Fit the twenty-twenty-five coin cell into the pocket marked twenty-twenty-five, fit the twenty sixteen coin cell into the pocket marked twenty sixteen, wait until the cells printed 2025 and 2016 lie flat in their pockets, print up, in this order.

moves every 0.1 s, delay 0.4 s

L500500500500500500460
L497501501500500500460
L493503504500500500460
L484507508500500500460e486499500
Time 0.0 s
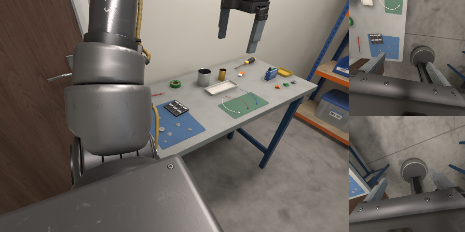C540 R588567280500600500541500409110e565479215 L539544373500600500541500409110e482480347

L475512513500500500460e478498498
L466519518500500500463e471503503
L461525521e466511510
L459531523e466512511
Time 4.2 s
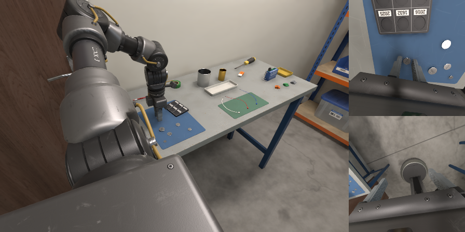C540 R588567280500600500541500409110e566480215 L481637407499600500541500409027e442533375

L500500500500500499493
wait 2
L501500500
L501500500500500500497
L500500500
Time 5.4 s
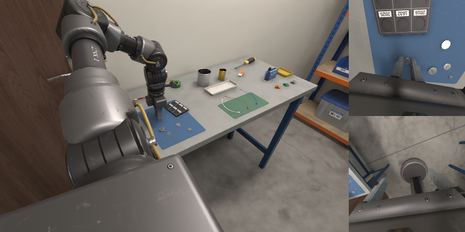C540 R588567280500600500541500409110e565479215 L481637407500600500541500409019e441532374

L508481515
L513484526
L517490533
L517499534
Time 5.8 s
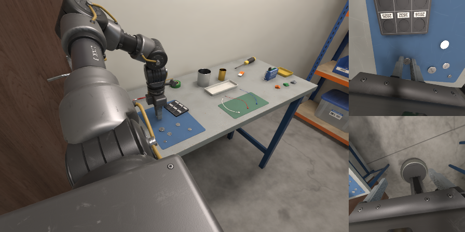C540 R588567280500600500541500409110e565479215 L481635407500600500541500409019e441531374

L514505528
L510509520
L507508513
L505506507501500500500
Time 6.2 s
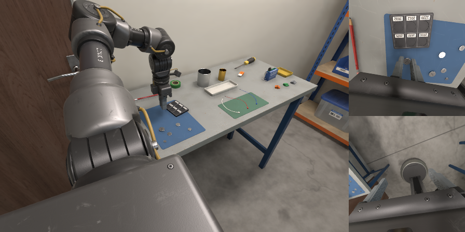C540 R588567280500600500541500409110e565479215 L487629418501600499541499409019e446534377

L502504503
L501503501
hold
hold
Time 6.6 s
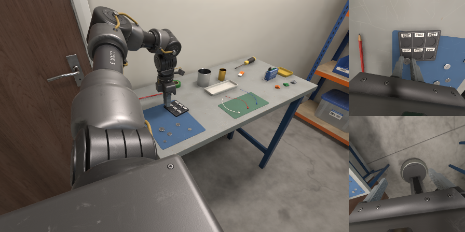C540 R588567280500600500541500409110e565479215 L490633426500600500541500409019e455539381

hold
hold
L501502500
L502503500
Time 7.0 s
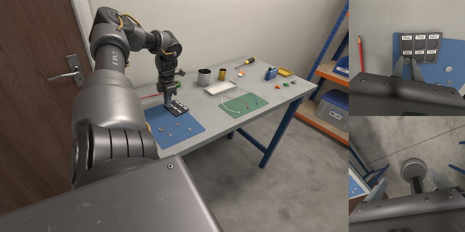C540 R588567280500600500541500409110e565479215 L491634426500600500541500409019e457539381

L503504500
L502503500
hold
hold
L500500499
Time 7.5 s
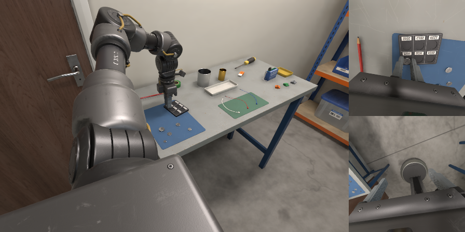C540 R588567280500600500541500409110e566479215 L491635426500600500541500409019e457539381

hold
hold
hold
L500500500500500500510
L500500500500500500508
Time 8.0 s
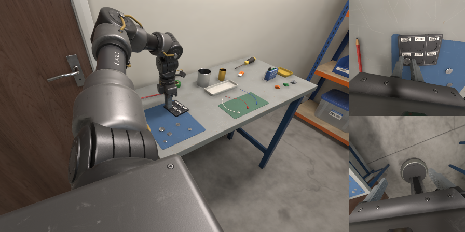C540 R588567280500600500541500409110e566479215 L492636426500600500541500409019e458539381

hold
hold
hold
hold
hold
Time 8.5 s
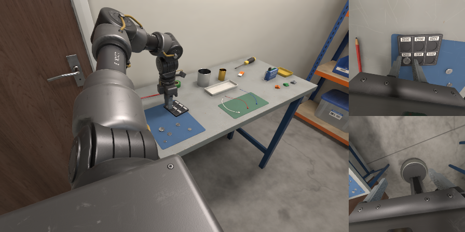C540 R588567280500600500541500409110e565480215 L492636426500600500541500409027e458539382

hold
L501495497
L501490492
L501486481
L501486468e473497492
L502489454e473487489
L501492445e479479488
L501497441e482479488
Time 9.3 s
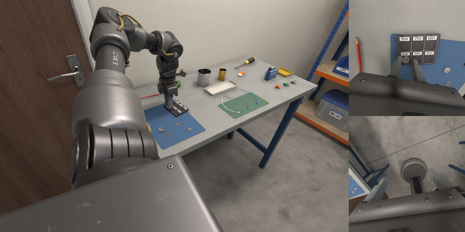C540 R588567280500600500541500409110e565479215 L492634425500600500541500409027e456539381

L501500441
L501504447
L500506457
L501508467
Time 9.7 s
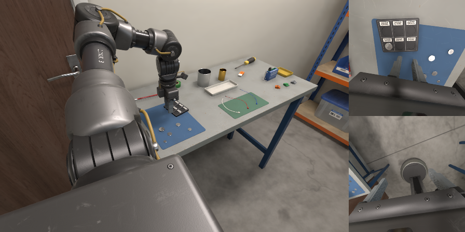C540 R588567280500600500541500409110e566480215 L493630409500600501541501409027e447535377

L501508477
L501508486
L500506493
L500504498
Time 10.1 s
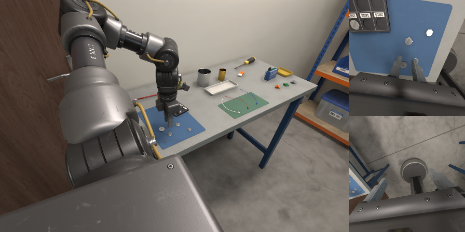C540 R588567280500600500541500409110e565479215 L493630388500600501541501409027e442530374

hold
hold
hold
L500503500
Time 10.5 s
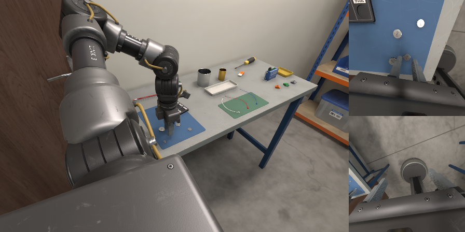C540 R588567280500600500541500409110e565479215 L493634381500600500541500409027e442532375

L501506501
L501507501
L501507500
L500505499
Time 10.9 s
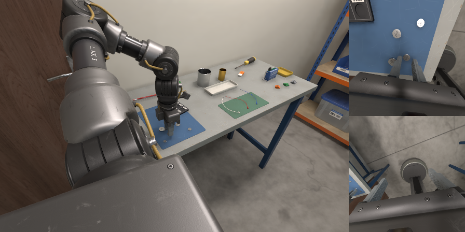C540 R588567280500600500541500409110e565479215 L493634381500600500541500409027e442532375

L500503499
hold
L500500500500500500493
hold
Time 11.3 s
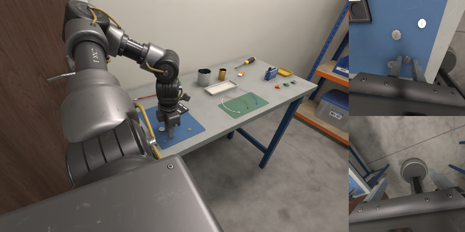C540 R588567280500600500541500409110e565479215 L493637381500600500541500409027e442534375

hold
hold
L500500500500500500497
hold
L500500500500500500496
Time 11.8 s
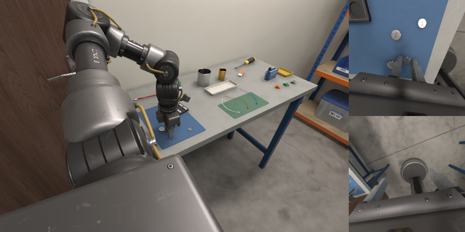C540 R588567280500600500541500409110e565479215 L493637381500600500541500409020e443535376

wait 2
L500496500
L501491503
L503485511
L505483520
L507485531
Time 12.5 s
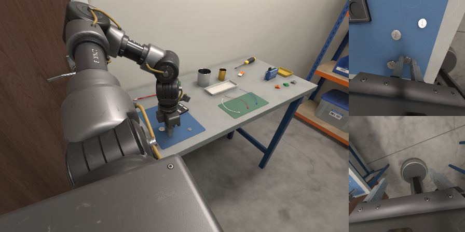C540 R588567280500600500541500409110e565479215 L493637382500600500541500409019e443535376

L510489540
L511495544e514514509
L510500544e519509509
L509504539e523501508
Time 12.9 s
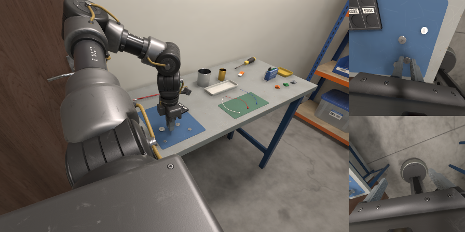C540 R588567280500600500541500409110e565479215 L495631387500600500541500409019e443533375

L508505533e524499507
L506506524e519498505
L504507517
L502506510
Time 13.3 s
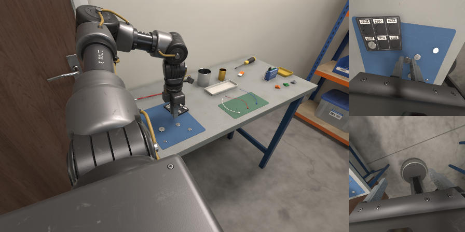C540 R588567280500600500541500409110e565479215 L499630404500600499541499409019e448537378

L501505504
L501503501
hold
hold
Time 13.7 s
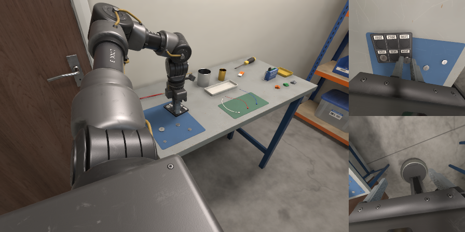C540 R588567280500600500541500409110e565479215 L501633414500600500541500409019e456536380

hold
L499501500
L499503500
L499504500
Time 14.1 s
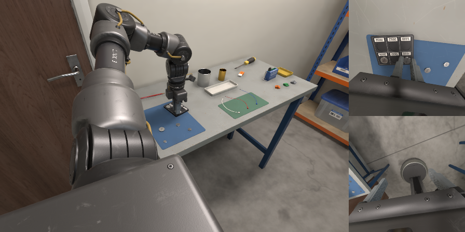C540 R588567280500600500541500409110e565480215 L501634414500600500541500409019e457537381

L500504500
hold
L500501499
hold
hold
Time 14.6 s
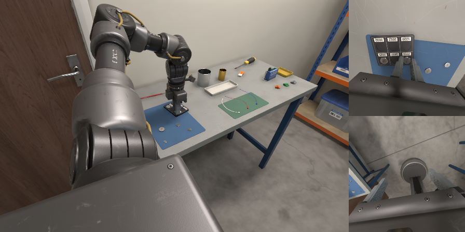C540 R588567280500600500541500409110e566480215 L501635414500600500541500409019e458537381

hold
L500500500500500500510
L500500500500500500508
hold
hold
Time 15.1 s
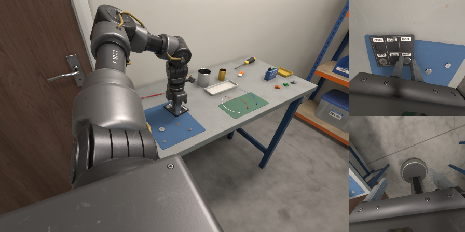C540 R588567280500600500541500409110e566480215 L501636414500600500541500409019e458538381

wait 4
L500494500
L500487499500500500540
L501478498500500500540
L503470497500500500540
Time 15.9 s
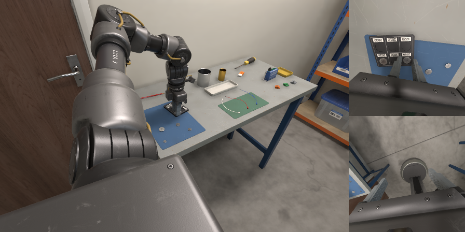C540 R588567280500600500541500409110e566480215 L501636414500600500541500409027e458538381

L506461494500500500540
L508456491500500500540
L510456489500500500538e504467490
L510461488e507465489
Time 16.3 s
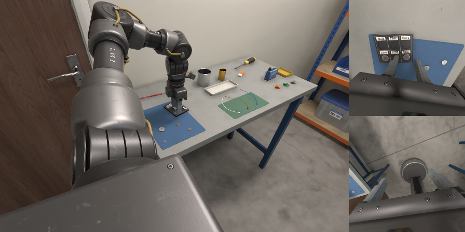C540 R588567280500600500541500409110e566480215 L501630414500600500541500409050e457536380

L509471489
L507481492
L503491496
hold
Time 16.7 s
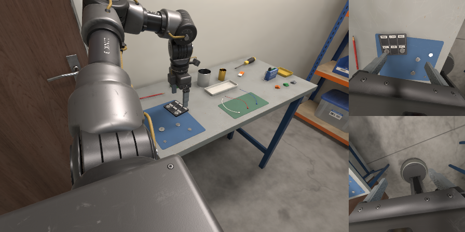C540 R588567280500600500541500409110e566480215 L505613411500600500541500409108e456526377

L500500500
hold
hold
hold
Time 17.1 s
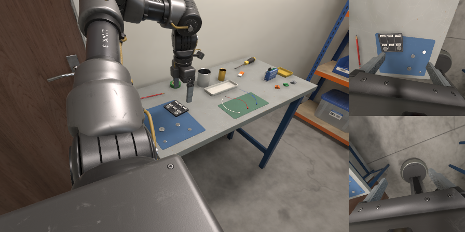C540 R588567280500600500541500409110e565480215 L507606408500600500541500409110e458518375

L500500500
hold
hold
hold
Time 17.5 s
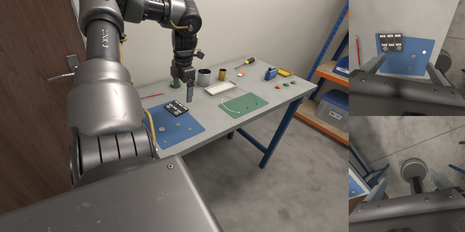C540 R588567280500600500541500409110e565480215 L507606408500600500541500409110e458518375

hold
hold
hold
hold
